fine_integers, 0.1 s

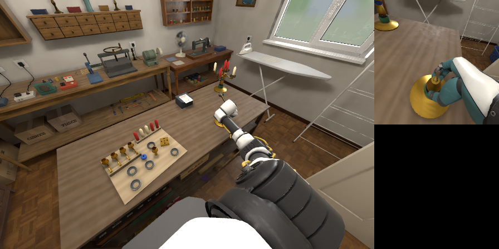R 439 -703 83, 44 -6 -90, -17 -98 -2, 29, tips 15 25 124, 25 69 125, 6 69 125, -10 43 56, -22 42 51. Base. Head -37 46. Camera 55 -55 696, 55 -42 -72, -61 -79 0
43880,-70308,8256,30240,-2706,7058,2913,1516,2461,12406,2464,6879,12538,595,6869,12464,-1003,4312,5574,-2184,4180,5086,0,0,0,-6530,8001

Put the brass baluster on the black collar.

43849,-70381,8250,30237,-2704,7025,3134,1516,2261,12406,2464,7079,12538,695,7069,12464,-1019,4341,5558,-2140,4159,5128,-5,-1,-1,-6515,8001
